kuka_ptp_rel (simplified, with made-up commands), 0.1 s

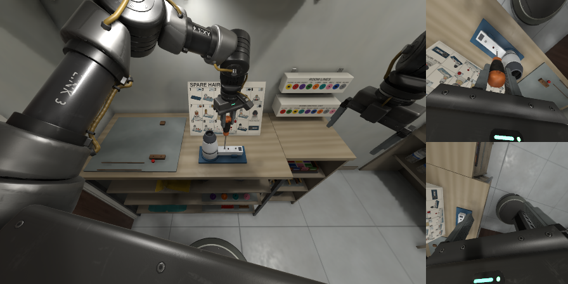R joints 141 35 -133 110 -68 34 -157, 484 -310 341, 0 0 -100, -73 -69 0, 110. L joints 118 -2 -129 79 -55 35 31, 583 54 233, 0 0 -100, -63 78 0, 31. Torso joints 748. Base. Camera 125 16 640, 64 14 -76, 21 -98 0

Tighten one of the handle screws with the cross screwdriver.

R: PTP_REL {A1 0.03, A2 0.04, A3 -0.03, A4 0.00, A5 -0.01, A6 0.01, A7 -0.05}
L: PTP_REL {A1 0.60, A2 -0.43, A3 -1.17, A4 0.40, A5 1.50, A6 0.49, A7 -10.16}
L: GRIP(0.2)
